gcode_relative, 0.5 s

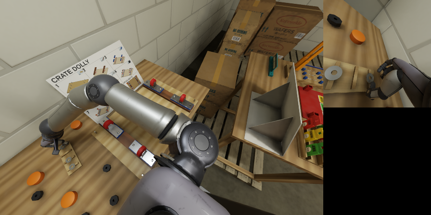R 580 128 33, 0 0 -100, 71 71 0, 19, tips 14 17 91, 14 62 91, 5 37 62, -8 34 56. Base. Head -54 57. Camera 92 -57 594, 31 -44 -84, -81 -58 0

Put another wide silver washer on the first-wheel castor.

G91 G1 X-0.5 Y0.5 Z-19.0
